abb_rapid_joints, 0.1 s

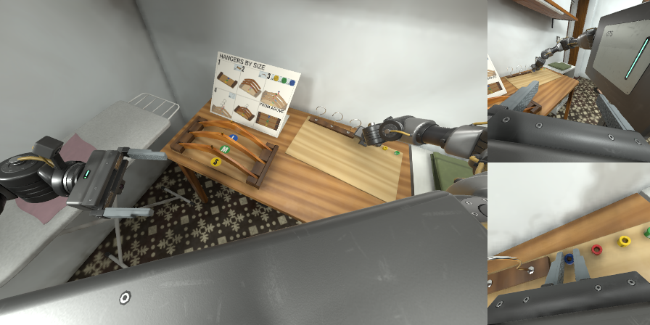R joints 57 73 -91 80 -28 -40 -43, 509 -721 27, 43 -56 -71, -79 -61 0, 18. L joints 35 63 -31 142 -35 31 -108, 299 131 347, -20 -97 -12, -98 21 -6, 110. Torso joints 784. Base. Camera 118 -16 645, 52 -12 -84, -22 -97 0
T_ROB_R: MoveAbsJ [57.3,73.0,-90.7,80.3,-28.1,-40.2,-42.9], vmax, fine, tool0;
T_ROB_R: g_MoveTo 17.8;
T_ROB_L: MoveAbsJ [34.9,62.9,-31.3,142.2,-34.9,31.3,-107.6], vmax, fine, tool0;
T_ROB_L: g_MoveTo 110.0;
Set_torso [783.6];
Set_base [0.0,0.0,0.0];

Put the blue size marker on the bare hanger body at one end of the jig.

T_ROB_R: MoveAbsJ [58.1,73.8,-90.0,81.6,-29.8,-40.6,-42.7], vmax, fine, tool0;
T_ROB_R: g_MoveTo 0.0;
T_ROB_L: MoveAbsJ [34.8,63.0,-31.2,142.3,-34.9,31.3,-107.6], vmax, fine, tool0;
